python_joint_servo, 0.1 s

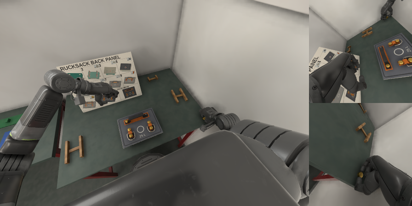R joints -43 19 32 130 24 -57 -8, 210 -450 847, -2 -26 -97, 100 -9 0, 10, tips 18 29 107, 18 64 107, 6 43 74, -10 40 66, -22 39 60. L joints 52 31 -46 103 73 -80 -18, 442 62 1023, 0 0 -100, -29 96 0, 15, tips 17 -26 106, 17 -68 108, 7 -43 74, -10 -40 66, -21 -39 60. Torso joints 383. Base. Head -23 55. Camera 56 -29 1465, 53 -22 -82, -39 -92 0
right.servo_j([-0.751, 0.330, 0.554, 2.263, 0.413, -0.990, -0.132])
right.gripper.move(0.010)
right.move_thumb(0.018, 0.029, 0.107)
right.move_index(0.018, 0.064, 0.107)
right.move_middle(0.006, 0.043, 0.074)
right.move_ring(-0.010, 0.040, 0.066)
right.move_little(-0.022, 0.039, 0.060)
left.servo_j([0.905, 0.537, -0.806, 1.801, 1.273, -1.399, -0.321])
left.gripper.move(0.015)
left.move_thumb(0.017, -0.026, 0.106)
left.move_index(0.017, -0.068, 0.108)
left.move_middle(0.007, -0.043, 0.074)
left.move_ring(-0.010, -0.040, 0.066)
left.move_little(-0.021, -0.039, 0.060)
torso.move(0.383)
base.move(0.000, 0.000, 0.000)
head.move(-0.399, 0.959)

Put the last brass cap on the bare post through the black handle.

right.servo_j([-0.752, 0.331, 0.554, 2.261, 0.414, -0.988, -0.133])
right.gripper.move(0.007)
right.move_thumb(0.018, 0.030, 0.106)
right.move_index(0.018, 0.060, 0.108)
right.move_middle(0.006, 0.044, 0.074)
right.move_ring(-0.010, 0.041, 0.066)
right.move_little(-0.022, 0.040, 0.060)
left.move_thumb(0.017, -0.025, 0.106)
left.move_index(0.017, -0.068, 0.107)
left.move_middle(0.007, -0.044, 0.074)
